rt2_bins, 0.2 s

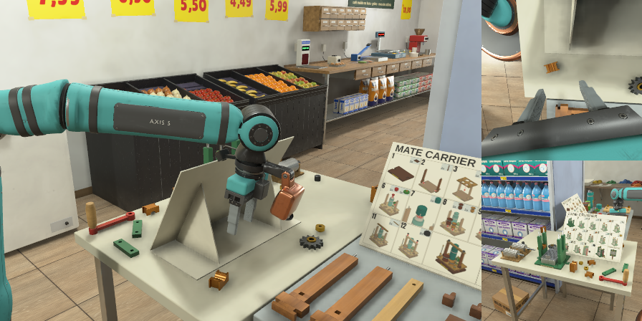R 299 -533 976, 1 16 -99, 97 -24 -3, 66. Base. Camera -518 -752 1401, 92 25 -31, 26 -97 0

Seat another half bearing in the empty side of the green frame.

0 117 134 95 129 126 133 102 128 128 128
